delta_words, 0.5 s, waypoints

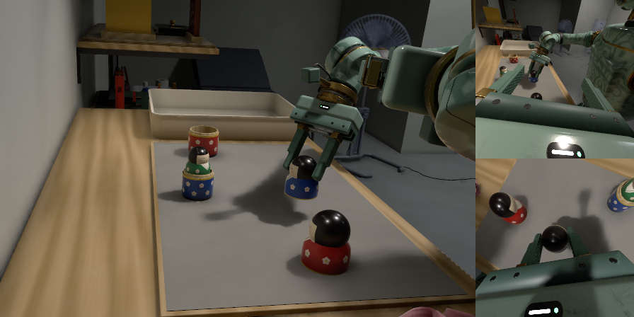R 133 267 758, -37 81 -44, -78 -2 62, 47. L 193 68 463, 16 12 98, 98 9 -17, 110. Camera 367, 2 32 95, 100 -7 0

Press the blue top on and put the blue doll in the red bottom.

R left 107 up 65 away 38 tipnear 1 cw 27 close 10 L right 0
